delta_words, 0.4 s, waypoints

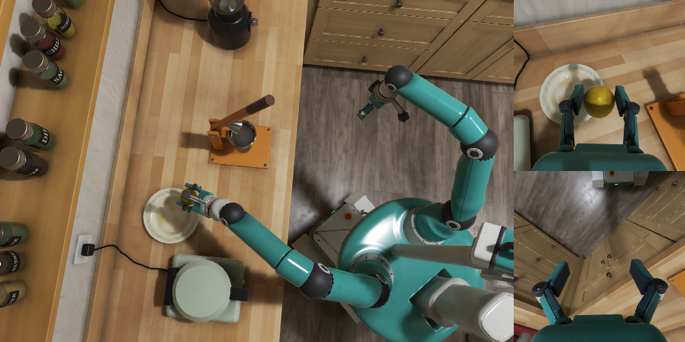R 398 1214 439, 0 100 0, -77 0 -63, 96. L -227 1225 138, -70 64 32, 41 0 91, 53. Camera 1373, 0 98 18, 100 -1 0

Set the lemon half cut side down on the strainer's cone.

R right 0 tipaway 0 L right 107 up 58 away 78 cw 15 close 2
